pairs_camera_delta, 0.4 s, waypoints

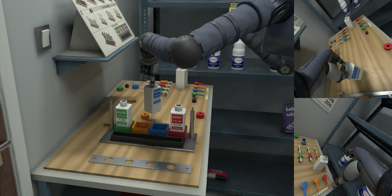R 318 -273 1688, -22 73 65, -50 -66 56, 96, tips 15 -12 123, 21 106 124, 4 106 125, -13 107 122, -28 104 102. L 24 -66 1356, 0 93 35, -1 35 -93, 13, tips 15 -26 124, 16 -62 125, 7 -45 63, -10 -42 56, -22 -42 51. Base. Camera 610, -1 -94 -35

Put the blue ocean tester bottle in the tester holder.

R: position x=+0 y=+0 z=+0 thumb thumb_x=+0 thumb_y=+0 thumb_z=+0 index index_x=+0 index_y=+0 index_z=+0 middle middle_x=+0 middle_y=+0 middle_z=+0 ring ring_x=+0 ring_y=+0 ring_z=+0 | L: position x=+12 y=+17 z=-66 rotation rx=-0.3 ry=+24.0 rz=+8.7 grip=-13 thumb thumb_x=+2 thumb_y=-18 thumb_z=-5 index index_x=+2 index_y=+17 index_z=-6 middle middle_x=+0 middle_y=+0 middle_z=+0 ring ring_x=+0 ring_y=+0 ring_z=+0 little little_x=+1 little_y=+1 little_z=+0 | base forward=+0 left=+0 turn_left=+0.0
